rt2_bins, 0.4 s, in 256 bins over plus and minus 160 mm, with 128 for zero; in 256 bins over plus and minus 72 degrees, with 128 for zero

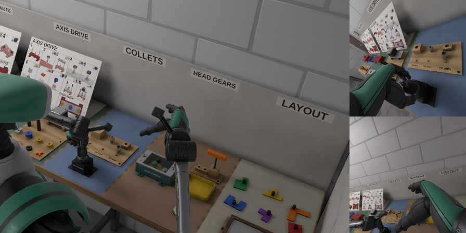R 432 -43 483, -4 85 -52, 94 21 27, 96, tips 15 -12 123, 21 106 124, 4 106 125, -13 107 122, -28 104 102. L 405 362 97, 0 1 -100, -36 -93 -1, 44, tips 15 -17 125, 24 -76 126, 6 -76 125, -10 -40 66, -21 -39 60. Base. Camera -178 -760 1148, 57 60 -57, 77 -63 10

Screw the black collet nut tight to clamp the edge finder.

0 128 128 128 128 128 128 0 128 128 128 128 128 128 128 128 128 128 128 128 128 128 128 128 128 128 128 128 128 174 128 122 129 128 135 128 128 133 128 128 128 128 128 128 128 128 128 128
